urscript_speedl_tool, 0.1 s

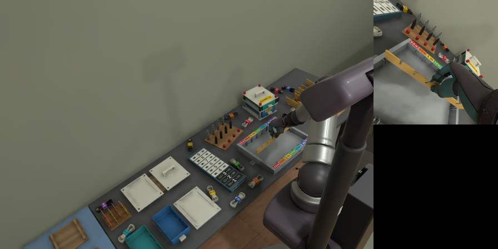R 346 1212 1201, 2 100 6, -66 -3 75, 0, tips 15 40 125, 24 54 125, 7 53 125, -10 43 56, -22 41 51. Base. Camera 1298, -8 66 74, 99 12 0

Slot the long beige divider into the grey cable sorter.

speedl(in_tool([0.004, 0.005, 0.029, 0.00, 0.00, 0.00]), a=5)
rq_move(255)
set_thumb([0.000, 0.000, 0.000])
set_index([0.000, 0.000, 0.000])
set_middle([0.000, 0.000, 0.000])
set_ring([0.000, 0.000, 0.000])
set_little([0.000, 0.000, 0.000])
set_base([0.000, 0.000, 0.00])
